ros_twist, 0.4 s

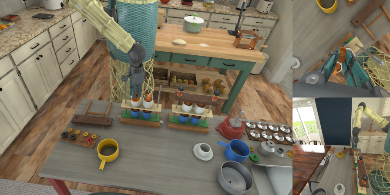R 652 -75 1086, 1 1 -100, -97 -24 -1, 18. Camera 1343 -193 1674, -73 19 -66, 19 98 7

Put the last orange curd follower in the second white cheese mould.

twist: {linear: {x: -0.076, y: 0.017, z: -0.007}, angular: {x: 0.00, y: 0.00, z: 0.00}}
gripper: {position: 0.013}
